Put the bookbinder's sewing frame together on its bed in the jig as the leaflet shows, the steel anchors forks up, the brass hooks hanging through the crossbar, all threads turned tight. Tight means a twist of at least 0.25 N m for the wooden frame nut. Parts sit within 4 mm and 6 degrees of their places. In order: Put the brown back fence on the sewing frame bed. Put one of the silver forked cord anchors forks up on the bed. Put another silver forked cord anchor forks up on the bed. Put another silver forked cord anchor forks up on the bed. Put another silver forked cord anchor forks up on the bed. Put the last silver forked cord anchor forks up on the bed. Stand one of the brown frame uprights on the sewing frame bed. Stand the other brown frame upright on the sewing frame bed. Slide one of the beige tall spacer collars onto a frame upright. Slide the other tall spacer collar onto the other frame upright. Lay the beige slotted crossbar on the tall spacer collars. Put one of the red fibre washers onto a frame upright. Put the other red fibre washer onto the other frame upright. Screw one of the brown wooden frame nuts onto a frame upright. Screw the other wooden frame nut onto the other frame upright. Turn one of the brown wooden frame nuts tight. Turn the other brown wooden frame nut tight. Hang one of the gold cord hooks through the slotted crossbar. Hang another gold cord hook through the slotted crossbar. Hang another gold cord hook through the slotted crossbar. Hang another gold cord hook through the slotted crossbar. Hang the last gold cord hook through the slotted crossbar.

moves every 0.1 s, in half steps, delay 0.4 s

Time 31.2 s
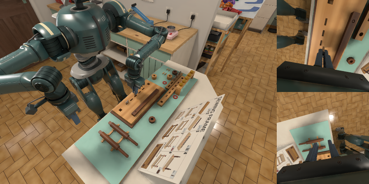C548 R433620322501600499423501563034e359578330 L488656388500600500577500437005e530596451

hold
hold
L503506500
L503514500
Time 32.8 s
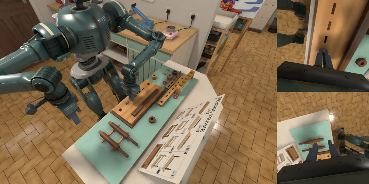C548 R433620322501600499422501563034e359578330 L484666386500600499577500437007e526601448

L500488500
L500474500
L500452500
L503436500500500500497
L511444507
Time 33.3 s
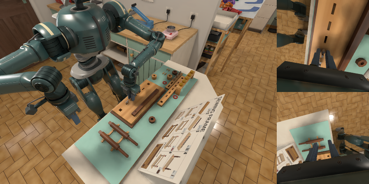C548 R433620322501600499422501563034e359578330 L484665386500600499577500436018e526601448

L521464514
L543486527
L564500541
L579506550e536492574
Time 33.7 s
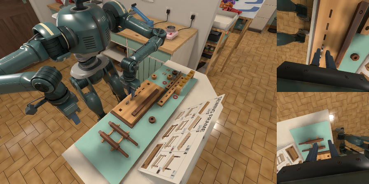C548 R433620322501600499422501563034e359578330 L485654386500600499577500437015e527597448

L585508555e534488580
L588508555
L589508557
L586508556
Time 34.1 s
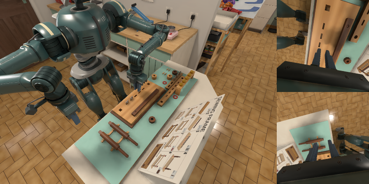C548 R433620322501600499422501563034e359578330 L496651393500600499577500436015e533594456

L588508555
L588506555
L589506557501500502500
L589508557
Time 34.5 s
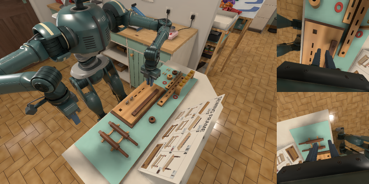C548 R433620322501600499422501563034e359578330 L516653405500600499577500436015e539592475

L589508557e498488555
L588506555
L585506552
L573512546
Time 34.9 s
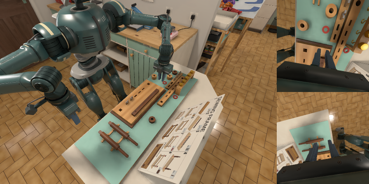C548 R433620322501600499422501563034e359578330 L535655417499600499577500436015e541592491

L559518538
L535524521
L515528509
L503518503
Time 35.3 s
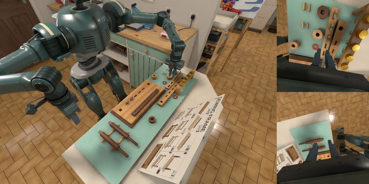C548 R433620322501600499422501563034e359578330 L555657429499600499577500436015e540590502

hold
hold
hold
hold
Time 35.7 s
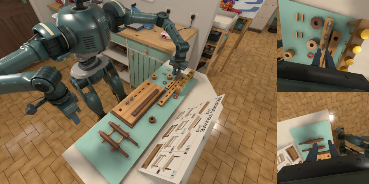C548 R433620322501600499422501563034e359578330 L561662433499600500577500436015e539592504

L502516499
L502530499
L502534499
L500530500
L500518500
